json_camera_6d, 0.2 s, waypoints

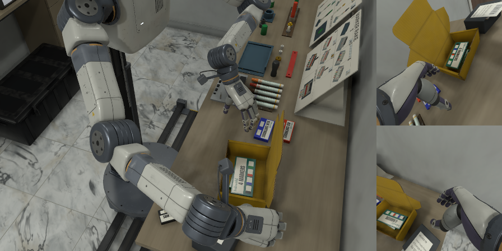R 159 206 795, 12 18 98, 98 16 -15, 50, tips 15 15 124, 21 79 125, 4 79 125, -12 80 122, -27 82 109. L 166 -22 1180, 1 67 74, -65 -56 52, 92, tips 15 7 124, 21 -100 126, 4 -101 125, -12 -101 121, -28 -99 105. Base. Camera 986, 0 -67 -74
{"right": {"position": [0.159, 0.206, 0.795], "rotation": [0.185, -0.969, 0.161, 0.976, 0.161, -0.147], "gripper": 0.050, "thumb": [0.015, 0.015, 0.124], "index": [0.021, 0.079, 0.125], "middle": [0.004, 0.079, 0.125], "ring": [-0.012, 0.080, 0.122], "little": [-0.027, 0.082, 0.109]}, "left": {"position": [0.166, -0.022, 1.180], "rotation": [-0.764, 0.484, -0.427, -0.646, -0.558, 0.522], "gripper": 0.092, "thumb": [0.015, 0.007, 0.124], "index": [0.021, -0.100, 0.126], "middle": [0.004, -0.101, 0.125], "ring": [-0.012, -0.101, 0.121], "little": [-0.028, -0.099, 0.105]}, "base": [0.000, 0.000, 0.000]}

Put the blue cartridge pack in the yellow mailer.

{"right": {"position": [0.159, 0.206, 0.795], "rotation": [0.185, -0.969, 0.162, 0.976, 0.162, -0.147], "gripper": 0.050, "thumb": [0.015, 0.014, 0.124], "index": [0.021, 0.080, 0.125], "middle": [0.004, 0.079, 0.125], "ring": [-0.012, 0.080, 0.122], "little": [-0.028, 0.082, 0.109]}, "left": {"position": [0.172, -0.057, 1.212], "rotation": [-0.905, 0.317, -0.284, -0.426, -0.665, 0.613], "gripper": 0.092, "thumb": [0.015, 0.007, 0.124], "index": [0.021, -0.101, 0.126], "middle": [0.004, -0.100, 0.125], "ring": [-0.012, -0.101, 0.121], "little": [-0.028, -0.101, 0.105]}, "base": [0.000, 0.000, 0.000]}
